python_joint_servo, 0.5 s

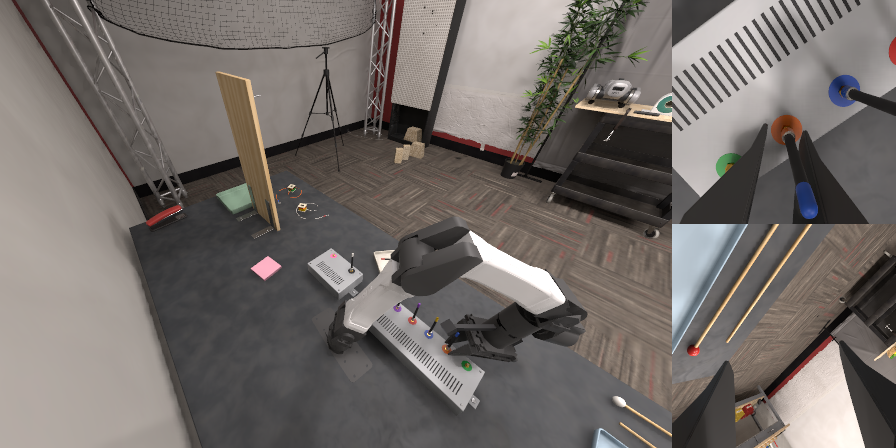R joints -9 -27 125 35 81 30, 363 -298 176, 74 4 -67, 37 81 46, 75. L joints 43 25 91 79 90 5, 256 112 65, -20 18 -96, 62 78 2, 24. Camera -112 70 656, 44 63 -64, 82 -57 0
right.servo_j([-0.155, -0.475, 2.181, 0.612, 1.415, 0.528])
right.gripper.move(0.075)
left.servo_j([0.750, 0.441, 1.589, 1.383, 1.570, 0.084])
left.gripper.move(0.024)

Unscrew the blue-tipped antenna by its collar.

left.servo_j([0.980, 0.349, 1.738, 1.293, 1.757, -0.621])
